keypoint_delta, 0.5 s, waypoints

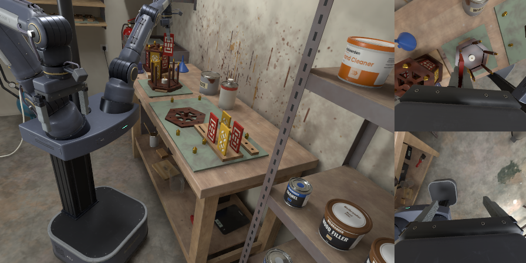R -322 359 615, 0 100 0, -46 0 -89, 110. L -152 348 1744, 14 99 -1, -10 0 -100, 7. Base. Camera 1546, 5 51 86, 100 -10 0

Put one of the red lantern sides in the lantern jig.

R500500500500500500500500500 L497629500502501507500501494 B500500500
